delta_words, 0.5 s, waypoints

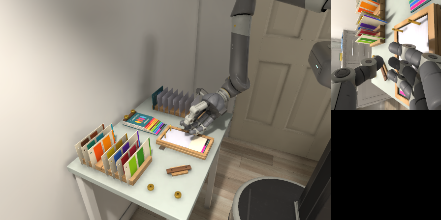R 89 507 701, -77 44 -46, 26 88 41, 8, tips 0 -16 175, 30 13 178, 0 15 179, -30 14 178. Base. Camera 599, 0 53 85, 100 1 0

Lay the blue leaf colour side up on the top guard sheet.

R left 66 up 16 near 14 tipaway 24 ccw 22 tipleft 13 open 1t500501500i500500500m500500500r500500499 B500500500
